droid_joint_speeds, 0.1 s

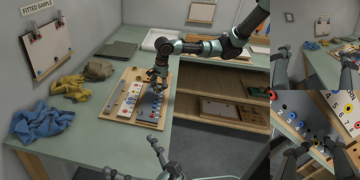R joints -2 27 100 27 -97 65, 409 -370 75, 0 0 -100, 49 -87 0, 8, tips 0 -12 145, 12 12 146, -12 14 146. L joints 5 7 86 91 -51 2, 593 103 229, 63 -77 -7, -77 -63 -5, 126, tips 0 75 145, 12 -74 147, -12 -74 147. Torso joints 855. Base. Camera 627 369 635, -10 -79 -60, -99 11 3

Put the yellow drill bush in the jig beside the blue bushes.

[-0.01, -0.02, 0.00, -0.02, 0.01, 0.00, 1.00, 0.000, 0.000, 0.000, 0.000, 0.000, 0.000, 0.000, 0.000, 0.000, 0.00, 0.00, 0.00, 0.01, 0.00, 0.00, 0.00, 0.000, 0.000, 0.000, 0.000, 0.000, 0.000, 0.000, 0.000, 0.000, 0.000, 0.000, 0.000, 0.00]
